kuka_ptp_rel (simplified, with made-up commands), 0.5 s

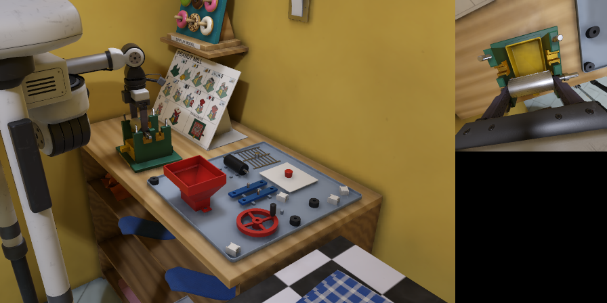R joints -94 92 84 114 85 95 -8, 597 271 134, 0 0 -100, -21 -98 0, 85. Torso joints 627. Base. Camera -77 -887 693, 61 65 -46, 73 -68 1

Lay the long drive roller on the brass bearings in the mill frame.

PTP_REL {A1 0.07, A2 -0.67, A3 1.42, A4 0.16, A5 1.30, A6 -0.81, A7 -0.08}
GRIP(75.2)
